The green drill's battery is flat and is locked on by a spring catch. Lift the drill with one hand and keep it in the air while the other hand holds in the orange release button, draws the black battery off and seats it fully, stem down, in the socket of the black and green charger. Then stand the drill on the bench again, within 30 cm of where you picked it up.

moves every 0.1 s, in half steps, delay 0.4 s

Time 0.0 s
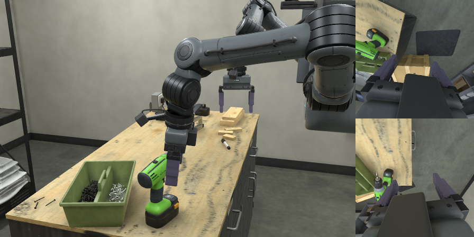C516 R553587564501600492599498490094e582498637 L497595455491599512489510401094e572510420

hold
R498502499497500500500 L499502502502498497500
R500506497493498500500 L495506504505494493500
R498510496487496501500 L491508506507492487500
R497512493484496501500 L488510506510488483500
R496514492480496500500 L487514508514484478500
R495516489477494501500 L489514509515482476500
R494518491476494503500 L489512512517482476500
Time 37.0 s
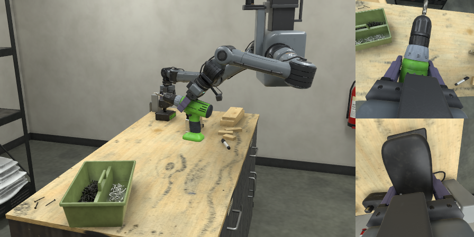C516 R482653855500600499407500535077e559601812 L505598621444578526543501590065e611554574

R498504499
R498506499
R497506498
R496504499
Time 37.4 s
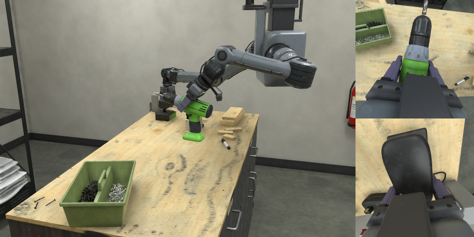C516 R482654854500600499407500536077e559601812 L505598621444578526543501590065e611554574

R497504500
R497504500
R498506499
R497506498
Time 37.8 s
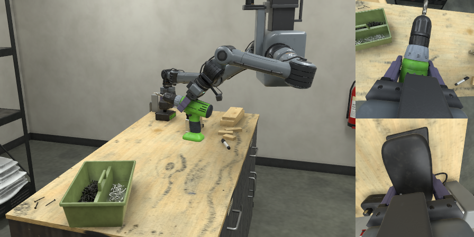C516 R482657854500600499407501536077e560601811 L505598621444578526543501590065e611554574

R496506499
R497504500
R497504500
R498506499
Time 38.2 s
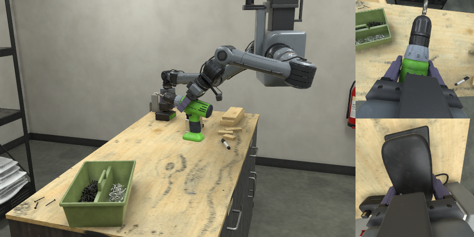C516 R482659854500600499407501536077e559601811 L505598621444578526543501590065e611554574

R496506499e494492498
R496504499e492492497
R498506499
R500508497
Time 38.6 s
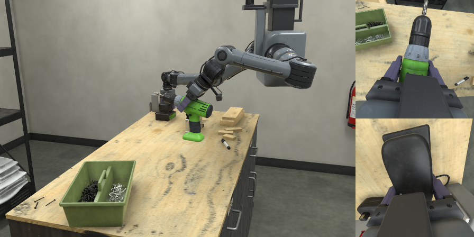C516 R482661854500600499407501536077e559601811 L505598621444578526543501590065e611554574

R498500499500500500500 L501490498499500502500
R500500497
R500500497498500499500
hold
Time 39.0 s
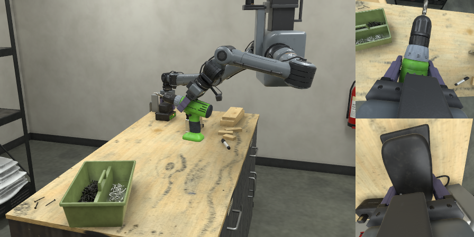C516 R481662855499600499407500535077e558600810 L505598621444578526543501590065e611554574

hold
hold
R500500497498500499517
hold
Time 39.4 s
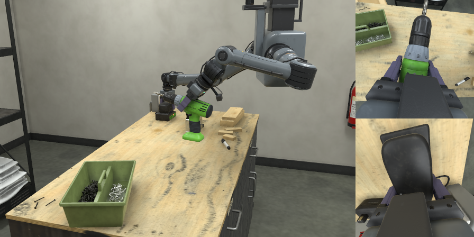C516 R481662855499600499406500535077e558600811 L505598621443578526543501590065e611555574

hold
hold
R500498500 L501494496
R500482500 L499494484
R500464497 L497496466500498500500
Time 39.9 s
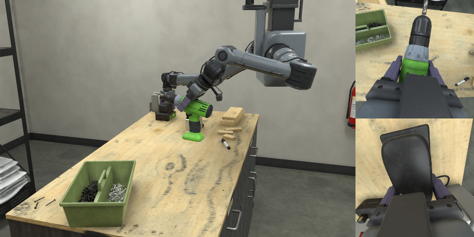C516 R481662854499600499407500536087e558600810 L505598621443578526543501590065e611555574

R500446497 L492498445501496498500
R501432498 L488504430500494497500
R503420495502500504500 L486508416500492497500
R506414495506500509500 L486514406500490497500
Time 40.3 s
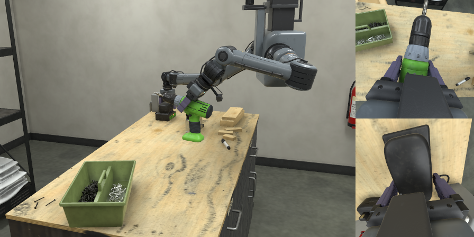C516 R482659855500600498407500536094e559600811 L505598619443578526543501590065e612556574

R513418492509500519500 L487522402500490497500
R515426489513500527500 L486534403500490497500
R520444485515500528500 L487550415500488497500
R525460486515500528500 L491562427498488496500
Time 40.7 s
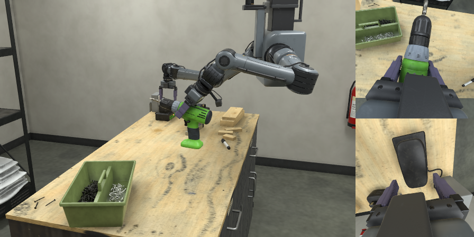C516 R482643854497600500407497535094e561602813 L502601603443578524539500592065e613559574

R529472484513500529500e559548493 L494576444498490496500
R531480481513500529500 L495584459500494497500
R530488482513500524500 L497582473
R525490486510500520500 L499572484
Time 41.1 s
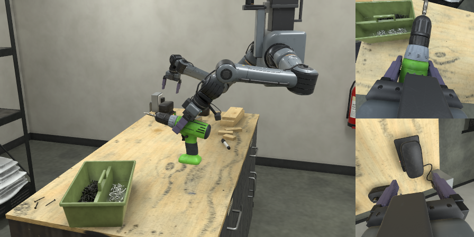C516 R487628852478597510409476534094e570611814 L499611583442579520531499595065e614560574

R513494492506500512500 L499558492
R503498495 L499548494e465466504
R498498499 L497536498e467472506
L497528500e470482508
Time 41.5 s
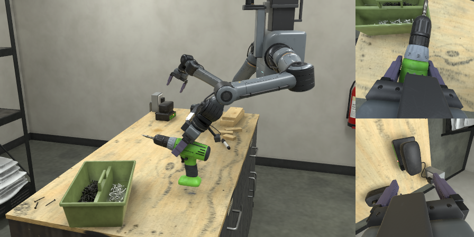C516 R494624848459589520416454530094e583622811 L498631575442579517528499596065e611557574

L498516499e481494506
L501510498e490498503
Le492498501
hold
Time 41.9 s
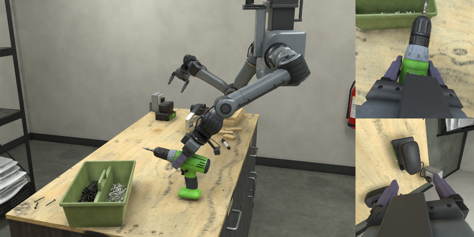C516 R495623848456587521418451530094e587624810 L498642574442579517528499596065e605550575

hold
hold
hold
R500502500
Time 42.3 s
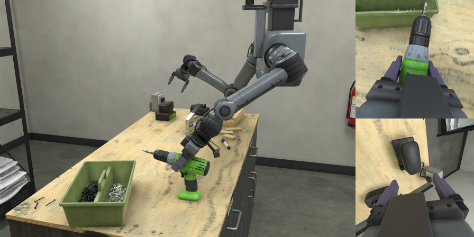C516 R495624847456587521418451530094e587624810 L498644574442580517528500596065e603549575

R500504500
R501504498
hold
R500500500
hold
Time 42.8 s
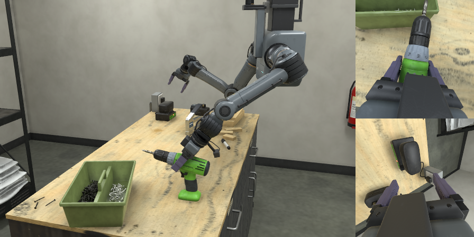C516 R495624847456587521418451530094e587624810 L498644574442580517528500596065e603549575

L501494498500500500500
hold
hold
L497494500
L501494498
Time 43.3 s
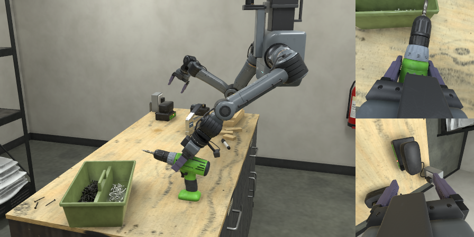C516 R495624847456587521418451530094e587624809 L498644574442580517528500596065e603549575

hold
hold
hold
hold
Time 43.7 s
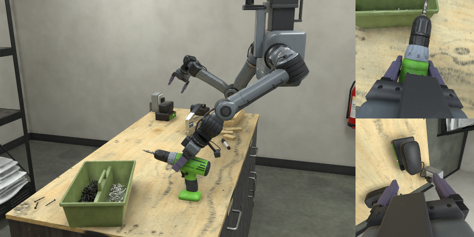C516 R495624847456587521418451530094e587624809 L499644574442580517528500596065e604550575

L496498499500500500529
hold
hold
hold
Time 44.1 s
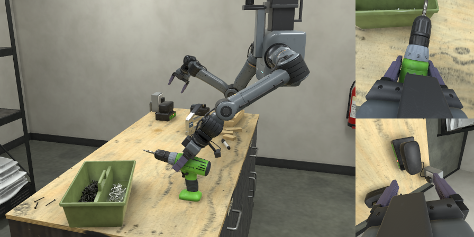C516 R495624847456587521418451530094e587624809 L499644574442579517528500596065e604550575

hold
hold
L507496497
L513484495501498498500
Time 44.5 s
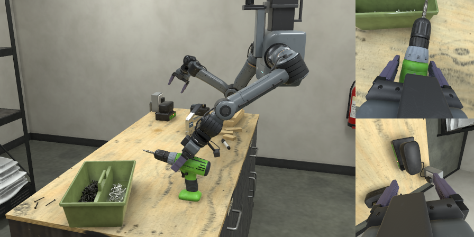C516 R495624847456587521418451530094e587624809 L498643574441579517528500596085e604550575

L522464494
L533442492501500498500e567582499
L543430491e563570505
L549426486e550544506
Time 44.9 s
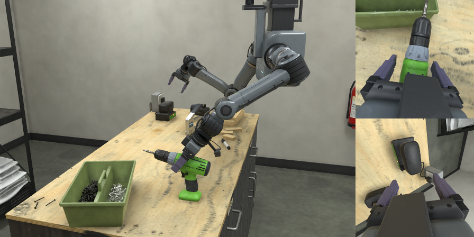C516 R495624847456587521418451530094e587624809 L499643573442580517527500596094e605550575

L545428485
L537440487
L526460491
hold
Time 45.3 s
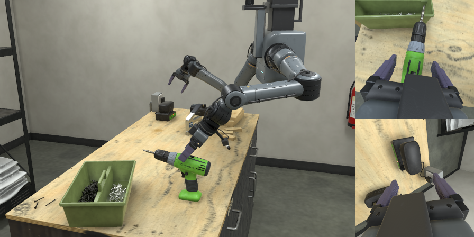C516 R495624847456587521418451530094e587624809 L507629572442580517527499596094e618566575

hold
L500500500
hold
hold
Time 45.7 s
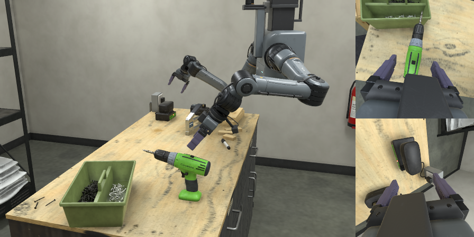C516 R495624847456587521418451530094e587624809 L514619569442580517527499596094e625571576

hold
hold
hold
hold
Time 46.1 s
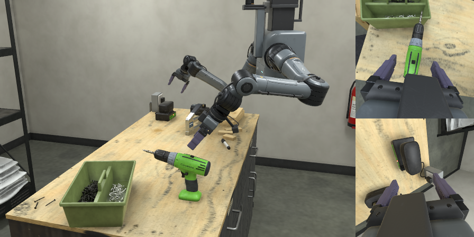C516 R495624847456587521418451530094e587624809 L514618569442580517527499596094e625571576

hold
hold
hold
hold
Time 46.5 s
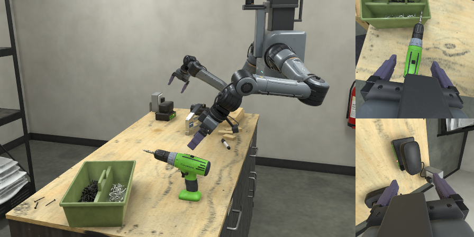C516 R495624847456587521418451530094e587624809 L514618569442580517527499596094e625571576

done
